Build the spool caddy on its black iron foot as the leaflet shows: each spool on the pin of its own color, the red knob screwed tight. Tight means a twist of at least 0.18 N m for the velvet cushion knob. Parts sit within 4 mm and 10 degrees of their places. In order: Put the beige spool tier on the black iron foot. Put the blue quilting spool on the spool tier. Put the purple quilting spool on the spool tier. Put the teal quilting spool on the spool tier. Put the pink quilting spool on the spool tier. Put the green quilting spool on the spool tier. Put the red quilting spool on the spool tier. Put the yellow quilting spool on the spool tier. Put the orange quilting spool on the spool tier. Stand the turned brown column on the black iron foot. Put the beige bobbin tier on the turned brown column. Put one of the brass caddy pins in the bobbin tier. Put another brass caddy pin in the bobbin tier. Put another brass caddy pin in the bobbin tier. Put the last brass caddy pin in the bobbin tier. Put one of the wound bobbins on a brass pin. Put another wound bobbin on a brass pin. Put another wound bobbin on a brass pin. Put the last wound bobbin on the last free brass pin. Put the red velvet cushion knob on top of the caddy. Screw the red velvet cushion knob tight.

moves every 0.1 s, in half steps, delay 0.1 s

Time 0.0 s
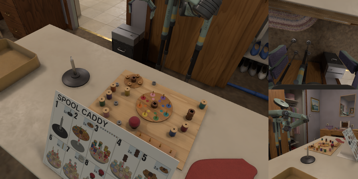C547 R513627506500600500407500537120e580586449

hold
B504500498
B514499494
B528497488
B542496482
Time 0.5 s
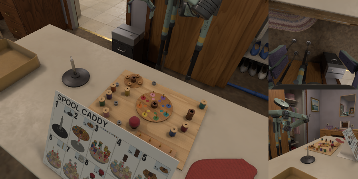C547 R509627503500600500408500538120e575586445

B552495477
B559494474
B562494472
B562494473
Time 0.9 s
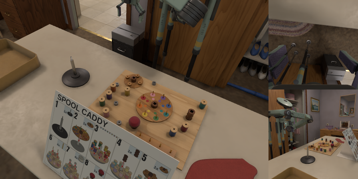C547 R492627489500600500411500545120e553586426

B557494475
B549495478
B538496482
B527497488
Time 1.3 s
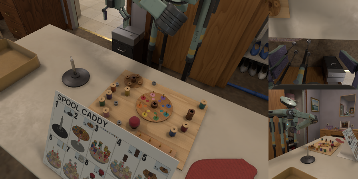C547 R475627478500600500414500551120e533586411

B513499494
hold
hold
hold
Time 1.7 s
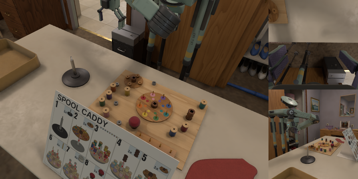C547 R473627477500600500415500552120e529586409

hold
hold
hold
R510504483500498500460
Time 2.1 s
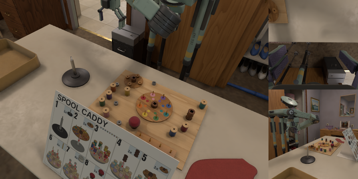C547 R473627476500600500415500552120e529586409

R519508462500498500460
R534512437500496500460
R542516421500494500460e586536473
R548520412500492500460e615520482
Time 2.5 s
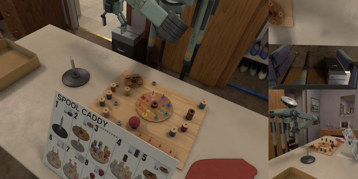C547 R479630464500600500413500549102e543592404

R550520408500492500460e619514494
R550518408499492498467e619504506
R549518406499492498500e614506512
R548518409499490498500e609498523
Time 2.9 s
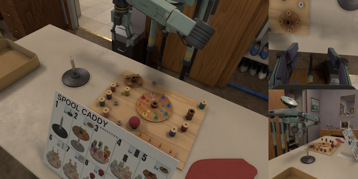C547 R490634444500600501410500544065e569595404

R548520409499490498500e598508524
R549520406499490498500e588508528
R549518404498490501500e583504534
R551518405497490500500e572512530
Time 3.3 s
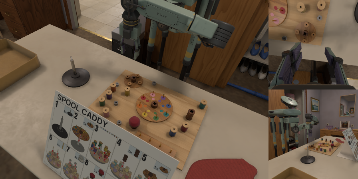C547 R501638424500600501407499537060e589596411

R551518405499490498500e561504530
R549520406499490498500e553492533
R549520406497492500500e543502526
R548520409497492500500e533518516
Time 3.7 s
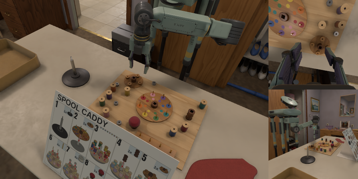C547 R512642404500600501405500531060e600598417

R547520408498492501500e527526510
R547522408500492500500e520522508
R547524410499492498500e512520504
R538526426497494500500
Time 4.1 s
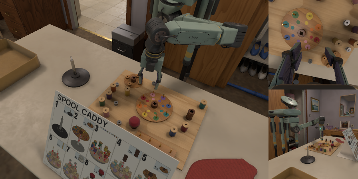C547 R523647385500600501403500525060e605603419

R529528440497496500500
R519526462
R507522483
R501512494
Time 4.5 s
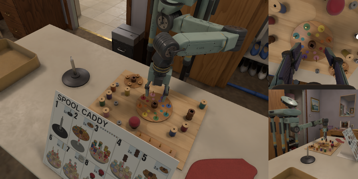C547 R528653376500600500403500523060e606606419

hold
hold
hold
R493482493497490502540
R485462486495480503540
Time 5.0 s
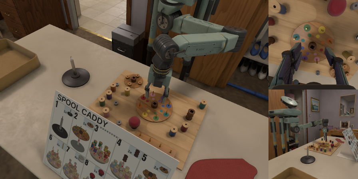C547 R528653376500600500403500523060e606606419

R478444483492472506540
R476436480491468509540
R475438479491466509540
R474440477491464509540
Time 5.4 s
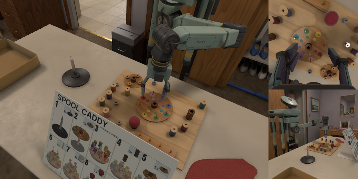C547 R523641372496600494400496502084e602599418

R474444477493464510500
R474446477493464510500
R475450476493464510500
R475452476492466513500
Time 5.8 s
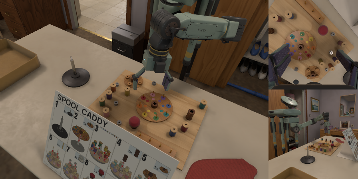C547 R518629366492599486404489475119e598592418

R473454475492466513500
R473456475492466513500
R472458474493466515500
R473460472494466516500
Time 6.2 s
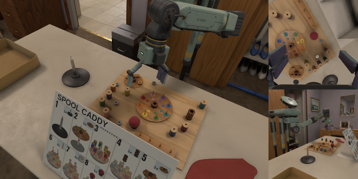C547 R512619361487597478415478452120e594587417

R473460472496466515500e476498487
R472462474496466515500e476508483
R469464470494466516500
R471466469496466518500
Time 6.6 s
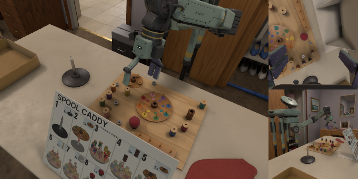C547 R506611355482594472433467433120e588587415

R470466472496468518500e477494492
R469468470496468518500e473510482
R468470469497468520500e471510484
R467472467497468520500e473500490
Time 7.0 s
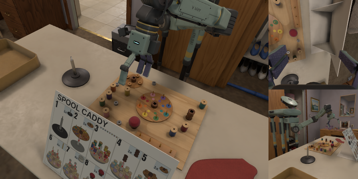C547 R500603349478591464456458421120e582587412

R467472467497468520500
R467474467498468521500
R467476464498470521500e471502491
R466478465499470523500e466518483
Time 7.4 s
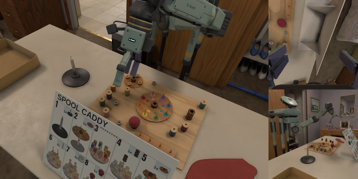C547 R492597341474587457483453414120e576586410

R465480464499470523500e466518483
R463482462497470524500
R463484462497472524500
R465486461500472524500
